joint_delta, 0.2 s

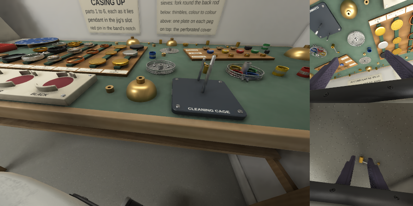R joints 2 52 -87 69 -163 18 9, 86 -403 78, 0 0 -100, 89 -46 0, 34. L joints 163 29 -102 84 125 -103 55, 380 150 1043, 52 0 -85, -1 100 0, 128. Torso joints 11. Base. Camera 150 31 990, 72 28 -64, 36 -93 0

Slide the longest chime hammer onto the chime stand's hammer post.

R503478493459510481492500 L500500500501500500501500 B500500500
